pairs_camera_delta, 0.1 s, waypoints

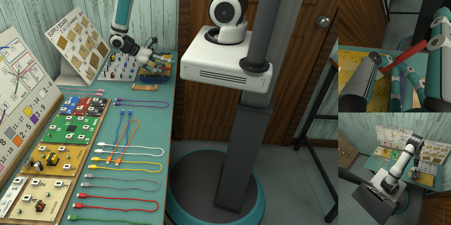R -37 -222 1241, 76 42 49, -47 88 -2, 9, tips 0 -12 146, 100 -32 140, 7 11 145, -5 11 145, -63 -18 146. Base. Camera 1461, 1 -78 -62

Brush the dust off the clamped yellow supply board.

position x=+0 y=-12 z=-9 rotation rx=-0.7 ry=+0.5 rz=+0.0 grip=+7 thumb thumb_x=+0 thumb_y=+30 thumb_z=-24 index index_x=+0 index_y=+0 index_z=+0 middle middle_x=-13 middle_y=-23 middle_z=-18 ring ring_x=+13 ring_y=-24 ring_z=-19 little little_x=+1 little_y=+3 little_z=+0 | base forward=+0 left=+0 turn_left=+0.0
